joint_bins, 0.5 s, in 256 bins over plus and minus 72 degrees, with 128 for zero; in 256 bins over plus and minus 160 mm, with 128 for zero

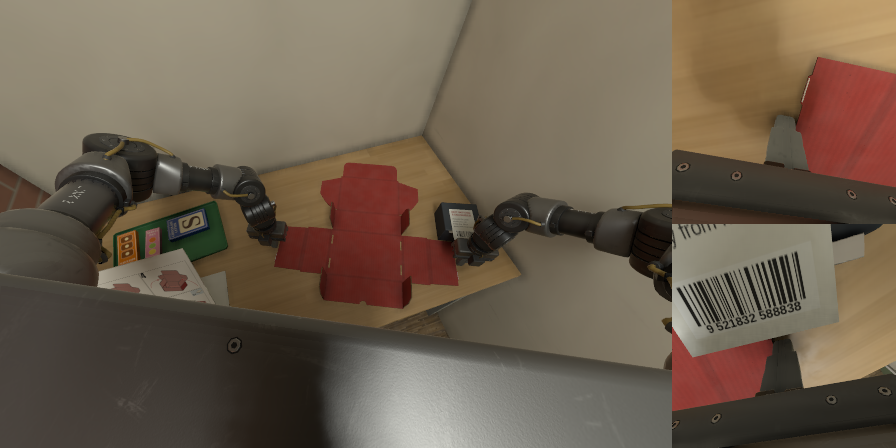R joints 63 40 -109 81 -51 -14 -53, 467 -349 793, 0 0 -100, 3 -100 0, 0. L joints 65 32 -114 87 -52 -19 -35, 448 264 793, 0 0 -100, 3 -100 0, 0. Torso joints 886. Base. Head 8 60. Camera 116 10 1565, 49 7 -87, 14 -99 0

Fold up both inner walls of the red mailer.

128 124 129 130 126 125 133 1 128 132 128 128 130 129 124 0 128 128 128 128 128 128
